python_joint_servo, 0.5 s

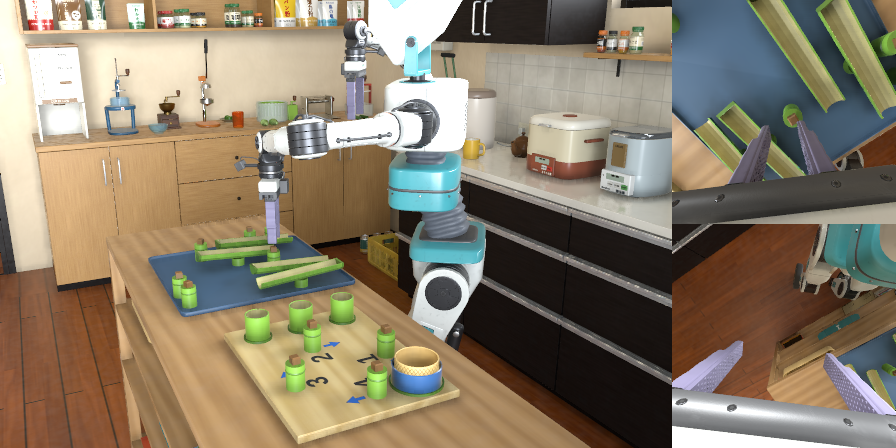R joints 145 63 -105 121 -51 106 -120, 299 -270 374, 0 0 -100, 0 100 0, 128. L joints 92 53 -102 111 -92 80 68, 424 235 104, -1 0 -100, 16 -99 0, 42. Torso joints 387. Base. Camera -137 1858 656, 22 -93 -29, -97 -23 -1
right.servo_j([2.525, 1.104, -1.837, 2.116, -0.897, 1.856, -2.088])
right.gripper.move(0.128)
left.servo_j([1.608, 0.918, -1.778, 1.936, -1.610, 1.402, 1.183])
left.gripper.move(0.042)
torso.move(0.387)
base.move(0.000, 0.000, 0.000)

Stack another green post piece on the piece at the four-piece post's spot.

right.servo_j([2.525, 1.105, -1.837, 2.116, -0.897, 1.856, -2.089])
left.servo_j([1.578, 0.854, -1.780, 1.892, -1.630, 1.379, 1.215])
